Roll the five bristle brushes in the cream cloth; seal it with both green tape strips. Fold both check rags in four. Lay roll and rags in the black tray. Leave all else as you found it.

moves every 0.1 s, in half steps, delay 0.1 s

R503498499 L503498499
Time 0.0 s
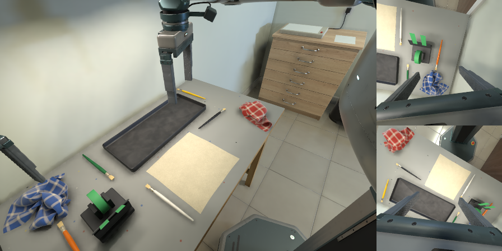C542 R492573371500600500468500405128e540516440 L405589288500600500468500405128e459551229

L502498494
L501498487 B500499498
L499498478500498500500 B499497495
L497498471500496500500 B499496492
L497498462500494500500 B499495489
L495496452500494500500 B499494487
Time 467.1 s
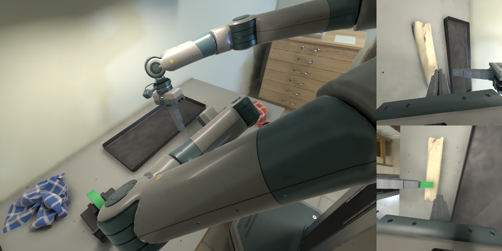C542 R488629386530593477426538556000e548549424 L499627368450578538438437547002e478575278

R503498497 L502500501
R504498495 L502502501
R506500487501500503500 L502506501
R505502483503500503500 L503510499501500503500
R507502479505500504500 L503514497503500503500
R508502477505500504500 L505516498503500503500
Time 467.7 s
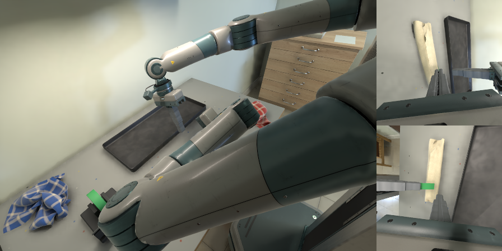C542 R488630384529593478426536557000e548549424 L499628368449577539439436547002e478575278

R508502475502500505500 L505516498503500503500
R508504475502500505500 L505514498502500505500
R509504478502500505500 L505514498502500505500
R509506478504500506500 L507514499502500505500
R511506479 L508514497505500504500
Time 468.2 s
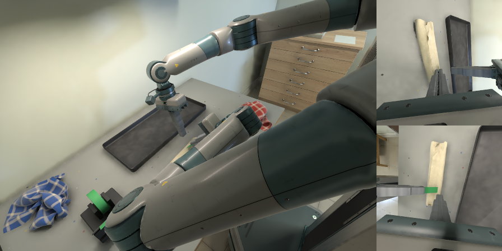C542 R489631379525595481425532558000e549549425 L500632367447575540441434546002e480578277

R513506480505500504500 L508514497505500504500
R514508482505500504500 L509516495505500504500
R514510482504500506500 L509516495504500506500
R513512484502500505500 L511516494506500507500
R515512485502500505500 L511516494506500507500
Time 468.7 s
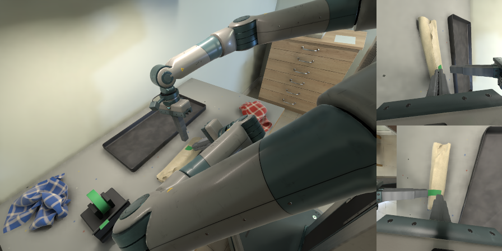C542 R492633375522596484424527559000e550550426 L501636367445572542443430544002e483581275

R514514487 L512518492506500507500
R514514488501500503500 L509516493506500507500
R510512491502500501500 L509512495504500506500
R509506495 L508508497
R506502496 L505504498501500503500
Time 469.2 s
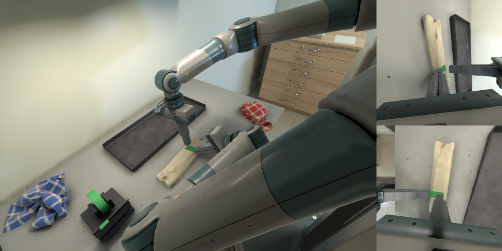C542 R494637372520597485423525559000e551552427 L503640365441568545446426541002e486585273

hold
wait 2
L502496501
L501492503498500499500e491490507
L501490503
L498490504499500497500
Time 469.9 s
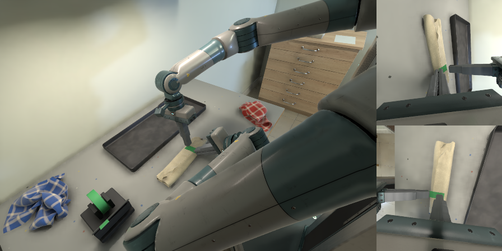C542 R494637372520597485423525559000e551552427 L503640365441567545447426541002e486586273

L499490502499500497500
L499490502499500497500
L501490503
L501490503498500499500
L501494503
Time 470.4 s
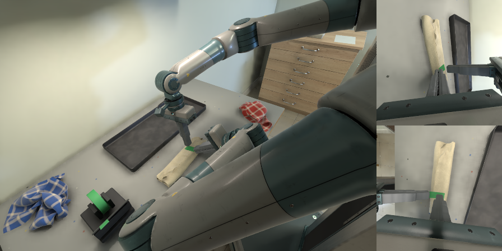C542 R494637372520597485423525559000e551552427 L502638365442569544445427542002e485584274

L502496501498500499500
L502498501
hold
hold
L505498498
L506498496
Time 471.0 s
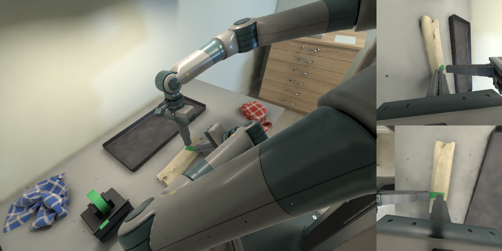C542 R494637372520597485423525559000e551552427 L502638366443570543445428542002e484583274

L509500495
L509500493
L511500494
L511500496
L508500497
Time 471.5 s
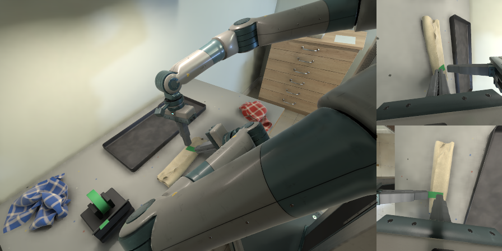C542 R494637372520597485423525559000e551552427 L503638365443570544445428542002e485584274

hold
hold
hold
R500496504 L502494501
R499492508 L499492502
R496490514 L498488504498500499500
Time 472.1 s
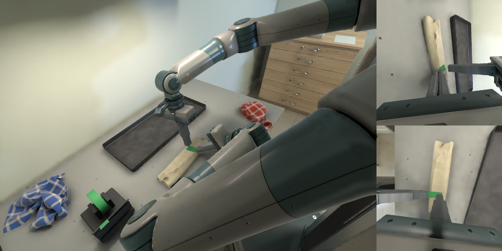C542 R494637372520597485423525559000e551552427 L504638364443570544445428542002e485585274

R497488516 L498488504499500497500
R497490516498500499500 L498486506499500497500
R497490516 L496486505499500497500
R497490516 L495486507
R497490518 L495486507496500498500
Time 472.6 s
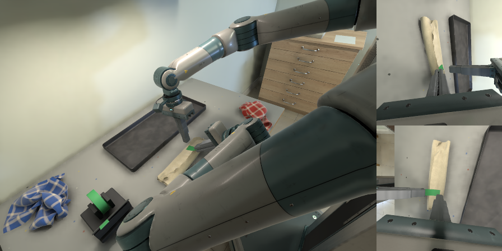C542 R493635375520597484423525559000e551551428 L503635365444571543443430543002e484583274

R497490518 L496488505
R497490518498502499500 L496488505497500497500
R497490516 L496488505
R497490518499500497500 L495488507499500497500
R497492518 L495488507
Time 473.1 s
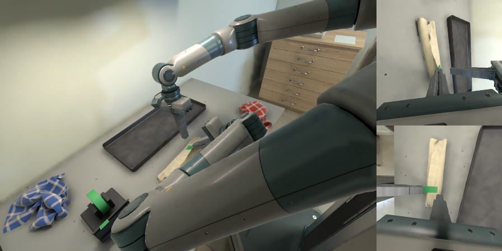C542 R491633379521596483424526559000e551550429 L501633366446573542442432544002e482581275

R497492518 L495488507498500499500
R499492517 L495490507
R500492515 L495490507498500499500
hold
hold
